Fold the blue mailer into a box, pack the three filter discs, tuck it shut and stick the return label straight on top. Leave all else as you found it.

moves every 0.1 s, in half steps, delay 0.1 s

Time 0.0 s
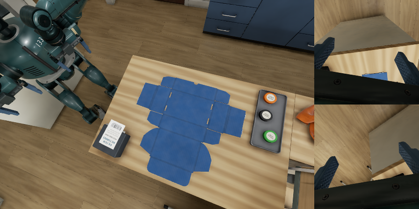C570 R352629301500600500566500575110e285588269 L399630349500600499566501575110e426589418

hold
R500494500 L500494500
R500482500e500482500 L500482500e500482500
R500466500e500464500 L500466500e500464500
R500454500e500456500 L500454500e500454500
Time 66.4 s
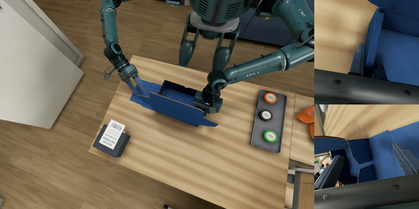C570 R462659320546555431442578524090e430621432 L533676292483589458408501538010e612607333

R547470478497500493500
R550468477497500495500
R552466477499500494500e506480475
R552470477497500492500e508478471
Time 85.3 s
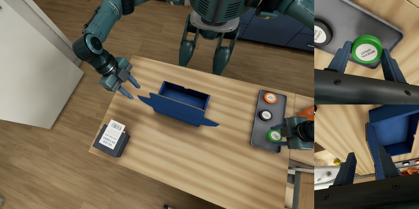C570 R465626306539588473547507588039e456599392 L605667268486599501490500400053e642610337

L427442532
L407474541e476474499
L399496546e470478496
L397502546500502500500
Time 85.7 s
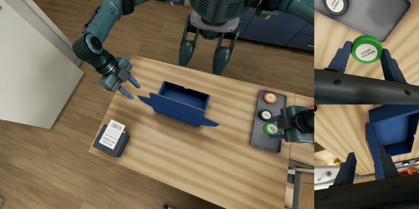C570 R465626306539588473547507588039e456599392 L591654275486599501490500400053e639603337

L397502546
L397502546
L394500548e445492492
L395500546e438488495
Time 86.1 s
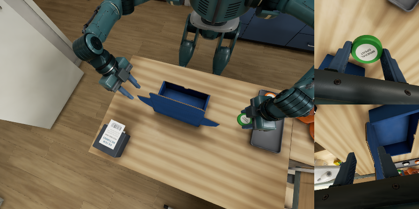C570 R465626306539588473547507588039e456599392 L568654284487599501490500401053e630601335

L397500546e434486499
L399500546
L397500546
L397500546
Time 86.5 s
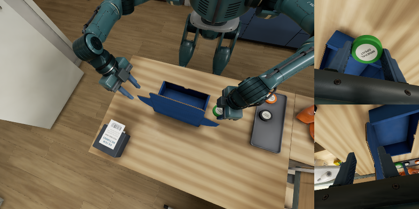C570 R465626306539588473547507588039e456599392 L545654294487599502490500401053e615599335

L397500546500502500500e415500512
L397500546e412498520
L397500546e410502526
L397500546
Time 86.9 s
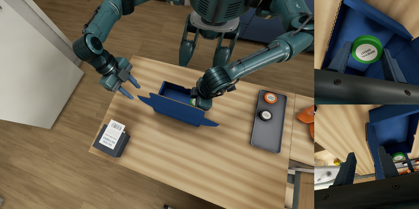C570 R465626306539588473547507588039e455599392 L520654305487599502489500401053e591599338

L403510543
L414530538
L438532526
L470516512
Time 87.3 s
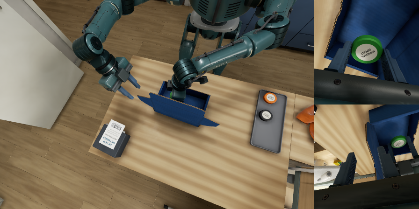C570 R465626306539588472547507588039e455599392 L502657313487599502489501401053e577603344

L496502501
hold
hold
hold
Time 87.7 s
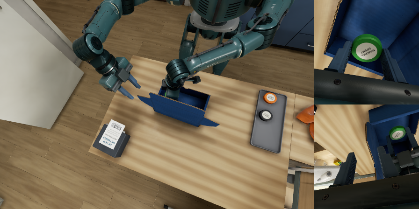C570 R465626306539588472547507588039e455599392 L498659314487599502489500401053e573605345

hold
L502498502
hold
hold
hold
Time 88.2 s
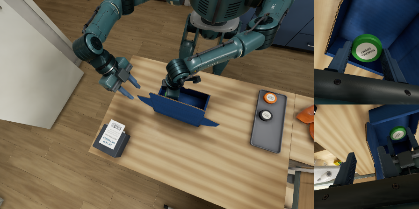C570 R465626306539588472547507588039e455599392 L498659315487599502489500401053e574605345

L500538498
L501576496e503532492
L500584498e503532494
L500568498
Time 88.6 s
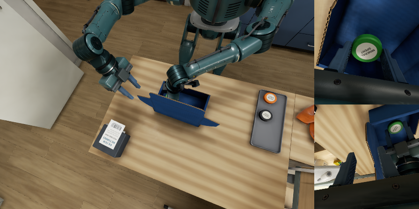C570 R465626306539588473547507588039e455599392 L498669314487599502489500401053e574609344

L500548500
L500528500500500502511
L500512500
hold
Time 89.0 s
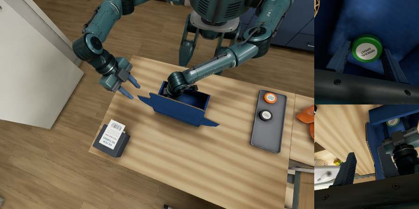C570 R465626306539588472547507588039e456599392 L498678314486599502489500401061e574614343

L500500500
L500494500
L500472500
L500444500
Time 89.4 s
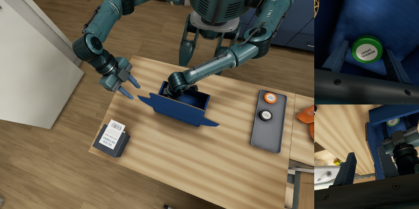C570 R465626306539588472547507588039e456599392 L498677314486599502489500401064e574614343

L502416500
L510404497e507448505
L542420490e542448488
L577448483e579456469
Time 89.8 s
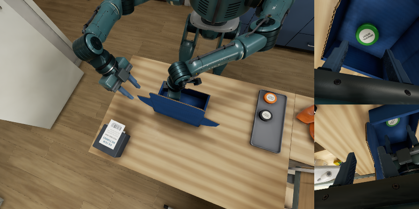C570 R465626306540588472547507588039e456599392 L500659314486599502489500401064e575606344

L598478478e600466464
L606494477500500498506e605478468
L608500477e602486476
L608500477501500496500e597488485
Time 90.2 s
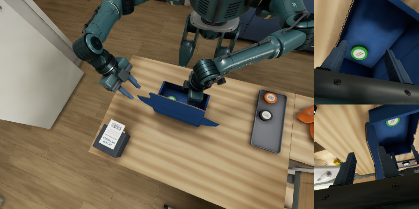C570 R465626306540588472547507588039e455599392 L521655310486599501489500401069e595598337

L608500477501500496500e592492491
L606500477501500494500e585496496
L606500477501500494500e585496502
L606500477501500494500e582498508
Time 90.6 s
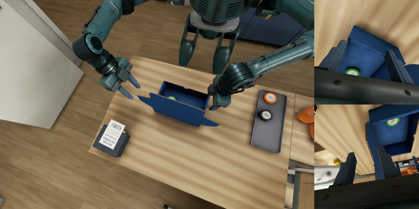C570 R465626306539588472547507588039e456599392 L545655305489599501489500401070e616596335

L609500475499500494500e581502512
L609500475499498494500e577502515
L606498477
L606498477501500494500
